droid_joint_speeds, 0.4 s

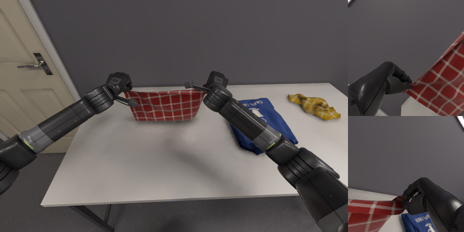R joints 50 27 -49 90 -9 -67 77, 671 -191 1072, 61 0 -79, 73 -38 56, 0, tips 15 42 122, 21 57 125, 4 56 125, -13 52 121, -28 55 109. L joints 60 38 -63 89 10 -41 50, 673 170 1072, 61 -1 -79, -77 26 -59, 0, tips 14 -43 125, 24 -52 126, 4 -51 126, -13 -47 122, -27 -49 109. Torso joints 391. Base. Head -3 45. Camera 75 -4 1486, 71 -4 -71, -5 -100 0

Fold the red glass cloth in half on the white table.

[-0.27, 0.13, -0.08, 0.28, -0.16, -0.08, 0.19, 1.00, 0.000, 0.000, 0.000, 0.000, 0.000, 0.000, 0.000, 0.000, 0.000, 0.000, 0.000, 0.000, 0.000, 0.000, 0.000, -0.34, 0.11, 0.07, 0.28, -0.31, -0.06, 0.19, 1.00, 0.000, 0.000, 0.000, 0.000, 0.000, 0.000, 0.000, 0.000, 0.000, 0.000, 0.000, 0.000, 0.000, 0.000, 0.000, -0.002, 0.000, 0.000, 0.000, 0.00, 0.00]
